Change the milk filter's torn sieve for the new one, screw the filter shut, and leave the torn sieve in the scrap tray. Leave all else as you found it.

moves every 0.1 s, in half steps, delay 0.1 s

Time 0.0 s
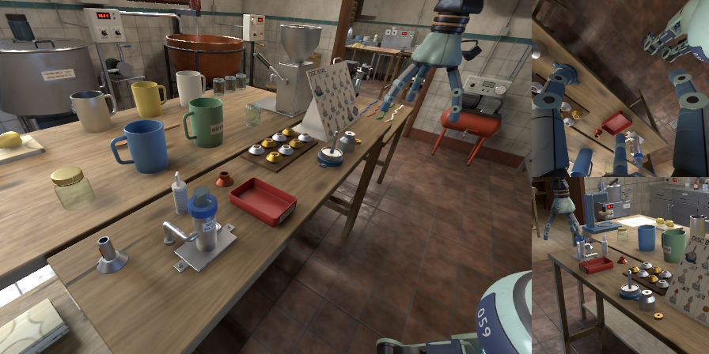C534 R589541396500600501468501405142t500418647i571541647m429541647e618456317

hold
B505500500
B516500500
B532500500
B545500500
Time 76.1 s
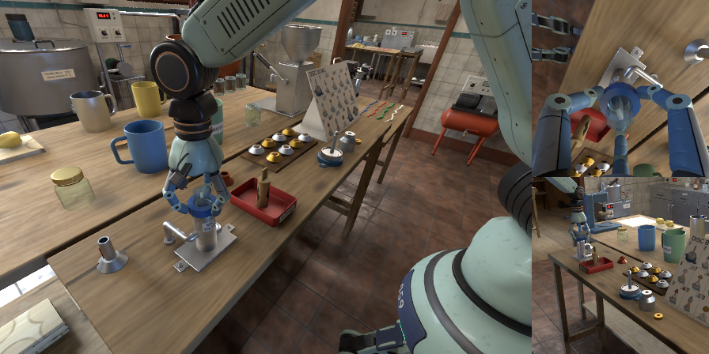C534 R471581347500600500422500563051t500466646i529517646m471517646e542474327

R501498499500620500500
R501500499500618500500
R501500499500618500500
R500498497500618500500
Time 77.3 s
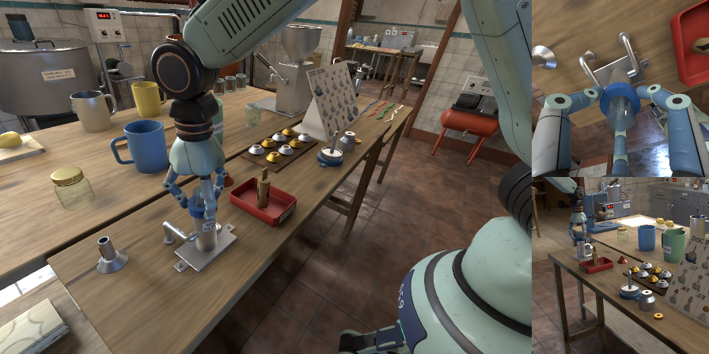C534 R471581347500600500600500495051t500466646i529517646m471517646e542474327

hold
Rt500517494i479489491m521485490
R500498500500502500500t500506499i493496498m507494498
Rt500499500i501500500m499500500
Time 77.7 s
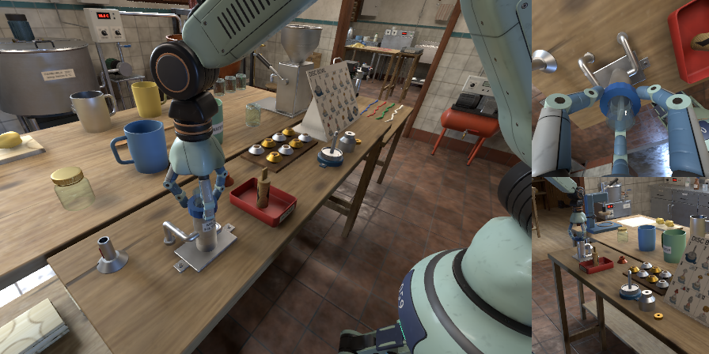C534 R471581347500600500600500493052t500466646i529517646m471517646e542474327

R500500500500490500500t500497500i503501500m498501500
R500500500500472500500t500495500i504502500m496502500
R500500500500436500500
R500500500500402500500t500498500m497502500
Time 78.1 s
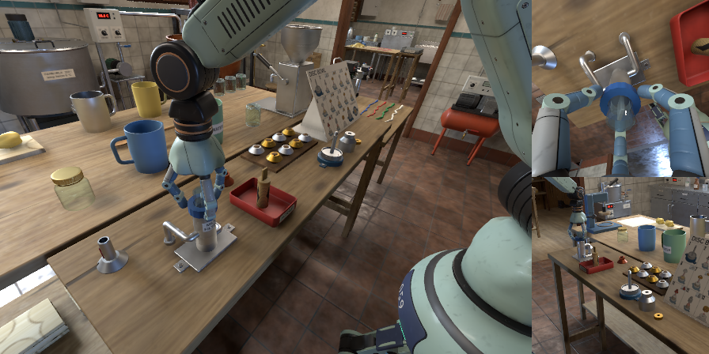C534 R471581347500600500600500501058t500462646i532518646m468518647e542474327

R500500500497388500500i501501500
R500500500497384500500i501501500
R500500500499382501500
R500500500500386500500t500499500
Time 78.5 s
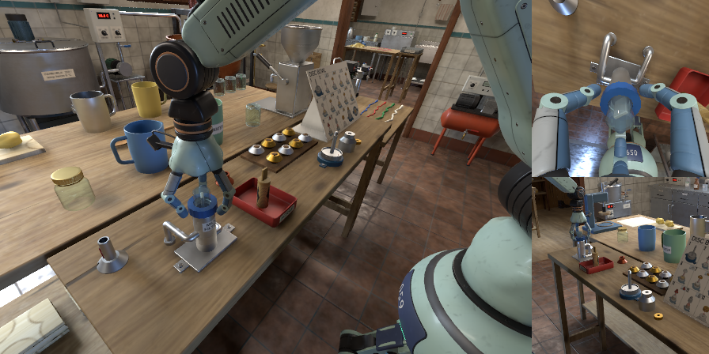C534 R471581347500600500569500573063t500460646i534520646m466520647e542474327

R500500500500386500500
R500500500499382501500
R500500500499382501500
R500500500499382501500
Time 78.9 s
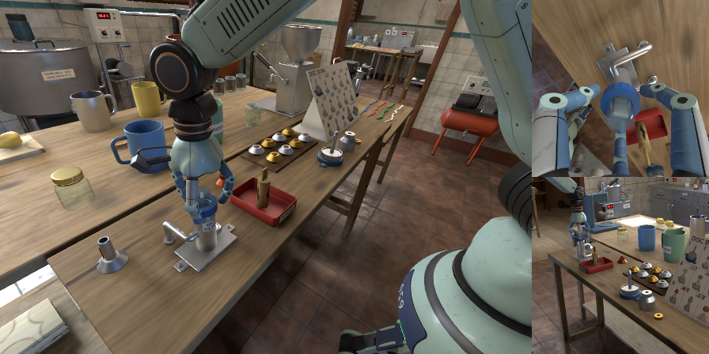C534 R471581347500600500490500599064t500459646i534520646m465520647e542474327

R500500500500384500500
R500500500500384500500
R500500500500382500500
R500500500500386500500
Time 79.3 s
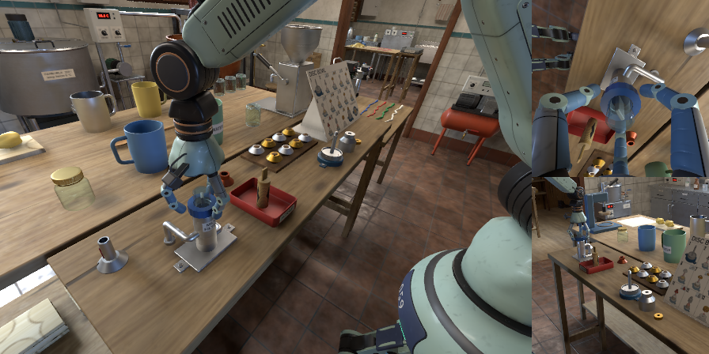C534 R471581347500600500416500555064t500459646i534520646m465520647e542474327

R500500500499386499500
R500500500499392499500
R500500500499434501500
R500500500499476501500
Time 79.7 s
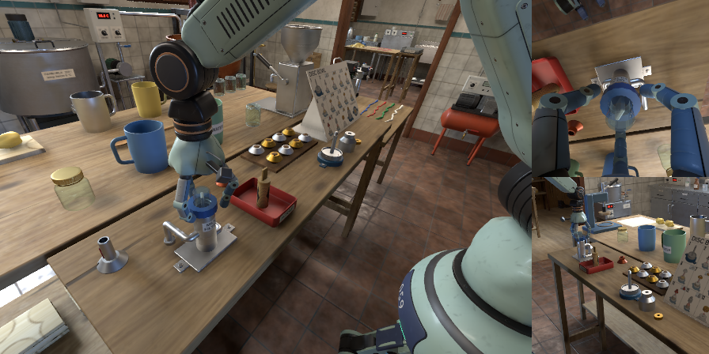C534 R471581347500600500404500474064t500459646i534520646m465520647e542474327

R500500500500496500500
hold
Rt500505500i496498500m504497500
R500500500500504500500
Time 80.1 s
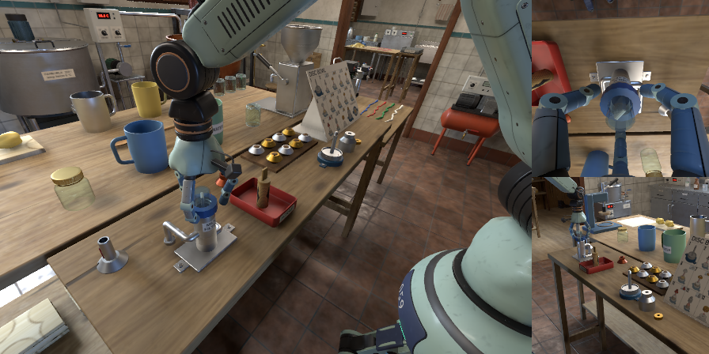C534 R471581347500600500407500463064t500459646i534520646m465520647e542474327

R500500500500510500500m504497500
R500500500500516500500t500505500i497498500m505497500
R500500500500526500500t500502500i497498500m500500499
R500500500500556500500t500501500i500500501m501499499
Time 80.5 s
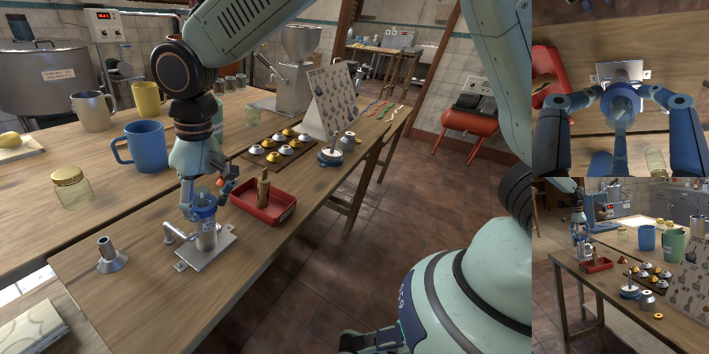C534 R471581347500600500405500470056t500464647i531518646m469518647e542474327

R501500499501588499500t500509497i489494497m512492496
R500500500501604499500t500518494i478488491m523485491
R500500500500606500500t500523492i471484486m530482486
R500500500500606500500t500522492
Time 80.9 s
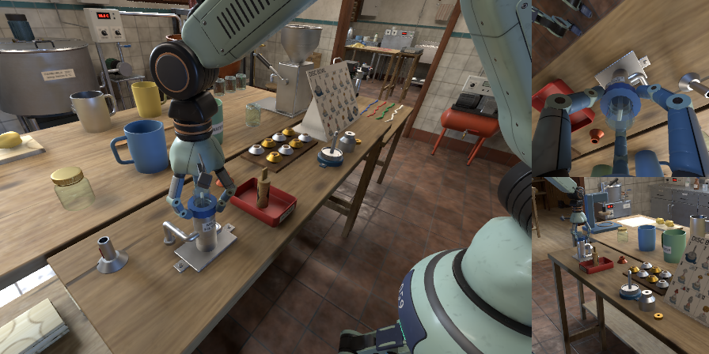C534 R471581347500600500404500526053t500466646i530517646m470518646e542474327

R500500500500606500500i471486486
R500498500501606499500
R500498500501600499500
R500498500500578500500
